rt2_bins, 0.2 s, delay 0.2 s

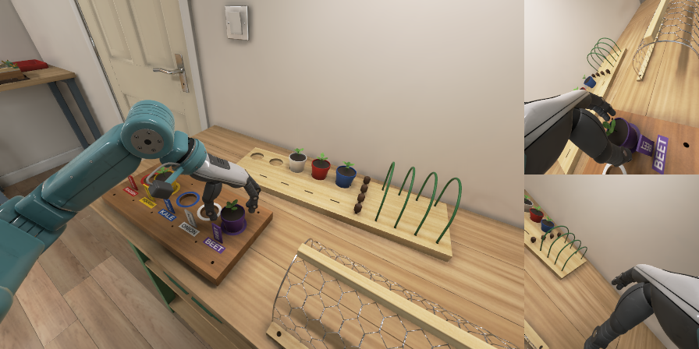R 502 -308 239, 0 0 -100, 100 0 0, 96, tips 15 -12 123, 21 106 124, 4 106 125. L 465 245 76, -1 0 -100, -75 66 0, 64, tips 15 -7 125, 24 -86 125, 6 -87 125. Base. Head 27 37. Camera 206 40 418, 70 37 -61, 46 -89 0

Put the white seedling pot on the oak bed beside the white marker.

0 128 128 128 128 128 128 0 128 128 128 128 128 128 128 128 128 139 126 139 128 128 129 85 128 128 128 128 128 128 128 128 128 128 128 128 128 128
